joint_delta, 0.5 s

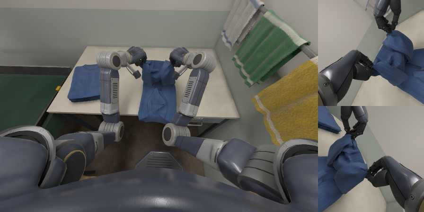R joints -43 45 46 97 1 -75 -54, 610 -60 1042, 47 2 -88, 69 61 39, 0, tips 16 43 122, 22 58 126, 4 58 125, -13 52 122, -28 54 109. L joints 6 34 -8 100 24 -74 -32, 606 126 1042, 47 -1 -88, -71 59 -39, 0, tips 15 -45 122, 20 -59 126, 4 -55 125, -13 -50 122, -28 -53 109. Torso joints 604. Base. Head 3 60. Camera 101 4 1448, 49 2 -87, 5 -100 0

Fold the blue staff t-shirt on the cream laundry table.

R417375552587559558511500t502522489i498484493m501492496r500499500l500500500 L506368494591489564471500t503479489i500519493m501507496r500500500l500500500 B500500500
